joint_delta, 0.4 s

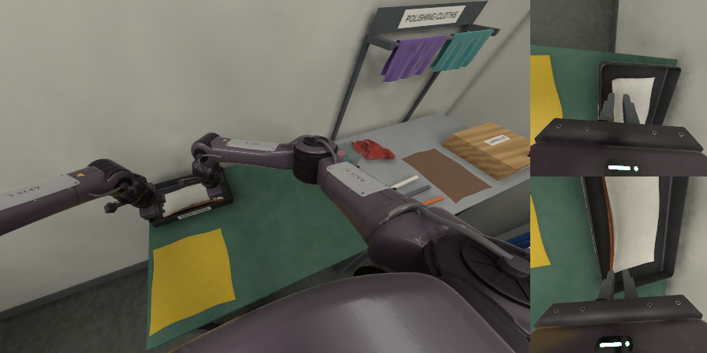R joints 75 8 -88 61 -69 -27 47, 612 -12 82, 31 0 -95, 95 -1 31, 14. L joints 94 32 -121 80 -50 -6 49, 615 197 82, 31 -1 -95, 95 -1 31, 14. Torso joints 795. Base. Camera 130 -29 683, 60 -25 -76, -38 -92 0

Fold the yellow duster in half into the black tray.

R497508505523488496516503 L504511501521493495505503 B500500500
